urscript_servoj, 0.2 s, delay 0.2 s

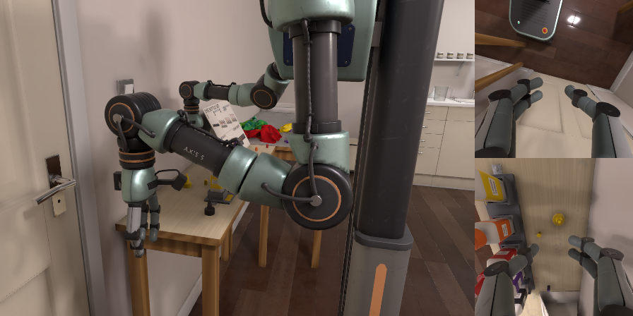R joints 24 30 64 27 -92 -13, 519 -481 150, 0 0 -100, 100 1 0, 45, tips 0 -31 146, 12 30 146, -12 30 147. L joints -14 6 126 6 -112 -74, 328 253 183, 0 0 -100, -22 98 0, 34, tips 0 26 145, 12 -25 146, -12 -25 146. Torso joints 893. Base. Camera 29 760 513, 23 -93 -28, -97 -24 2
servoj([0.4254, 0.5274, 1.1246, 0.4787, -1.6030, -0.2264]) # right
rq_move(165) # right
set_thumb([0.000, -0.031, 0.146]) # right
set_index([0.012, 0.030, 0.146]) # right
set_middle([-0.012, 0.030, 0.147]) # right
servoj([-0.2373, 0.1001, 2.2011, 0.1052, -1.9632, -1.2862]) # left
rq_move(187) # left
set_thumb([0.000, 0.026, 0.145]) # left
set_index([0.012, -0.025, 0.146]) # left
set_middle([-0.012, -0.025, 0.146]) # left
set_torso([0.893])
set_base([0.000, 0.000, 0.0000])

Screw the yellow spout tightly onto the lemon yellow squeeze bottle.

servoj([0.4683, 0.4579, 1.0576, 0.4035, -1.5697, -0.3846]) # right
rq_move(164) # right
set_index([0.012, 0.031, 0.146]) # right
set_middle([-0.012, 0.031, 0.147]) # right
servoj([-0.2385, 0.1007, 2.2023, 0.1065, -1.9632, -1.2854]) # left
rq_move(186) # left
set_middle([-0.012, -0.026, 0.146]) # left
set_base([0.000, 0.000, 0.0002])
